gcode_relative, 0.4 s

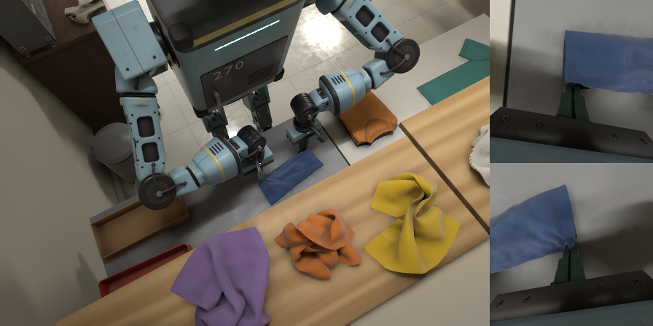R 287 -70 25, 21 0 -98, 0 -100 0, 2. L 269 127 25, 20 -1 -98, -1 -100 0, 2. Base. Camera 610 -234 1045, -35 13 -93, 47 88 -6

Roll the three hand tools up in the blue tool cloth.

T1 G91 G1 X5.5 Y1.1 Z17.4 A0.0 B0.0 C0.0 S3.3
T2 G91 G1 X4.4 Y-0.9 Z16.5 A0.0 B0.0 C0.0 S3.4
